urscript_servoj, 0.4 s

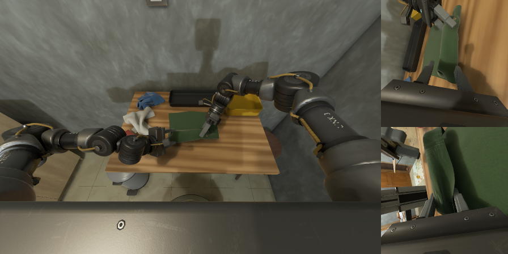R joints 81 13 -109 65 -63 53 69, 474 -56 42, -60 51 -62, 71 -1 -70, 39. L joints 57 43 -89 139 -24 -62 27, 429 84 86, 60 -52 -61, -71 1 -70, 50. Torso joints 717. Base. Head 0 55. Camera 122 0 602, 57 0 -82, 0 -100 0
servoj([1.4187, 0.2328, -1.9016, 1.1324, -1.0971, 0.9226, 1.2068]) # right
rq_move(163) # right
servoj([0.9881, 0.7500, -1.5618, 2.4195, -0.4146, -1.0832, 0.4712]) # left
rq_move(139) # left
set_torso([0.717])
set_base([0.000, 0.000, 0.0000])
set_head([0.0006, 0.9609])

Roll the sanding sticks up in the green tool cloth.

servoj([1.4246, 0.2426, -1.8894, 1.1543, -1.1044, 0.9261, 1.2094]) # right
rq_move(184) # right
servoj([1.0144, 0.7406, -1.5756, 2.4163, -0.4345, -1.0823, 0.5071]) # left
rq_move(50) # left
set_base([0.000, 0.000, 0.0001])
